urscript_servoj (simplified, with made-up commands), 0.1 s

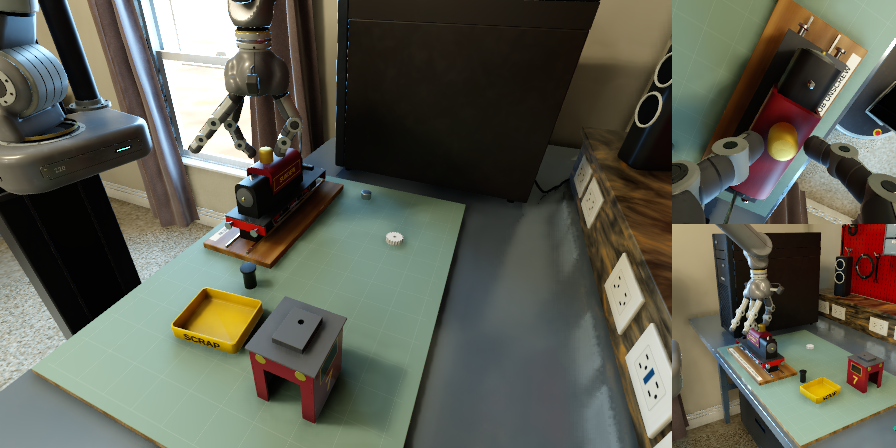R joints -35 12 -8 115 -15 62 154, 465 215 195, 0 0 -100, -81 -58 0, 34, tips 0 -30 176, 30 125 157, 0 28 178, -30 124 157. Torso joints 772. Base. Camera 938 -273 456, -44 71 -55, 84 54 2
servoj([-0.6092, 0.2145, -0.1344, 2.0071, -0.2557, 1.0778, 2.6845])
rq_move(198)
set_thumb([0.000, -0.030, 0.176])
set_index([0.030, 0.125, 0.157])
set_middle([0.000, 0.028, 0.178])
set_ring([-0.030, 0.124, 0.157])
set_torso([0.772])
set_base([0.000, 0.000, 0.0000])

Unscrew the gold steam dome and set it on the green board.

rq_move(197)
set_ring([-0.030, 0.124, 0.158])
set_base([0.000, 0.000, 0.0002])
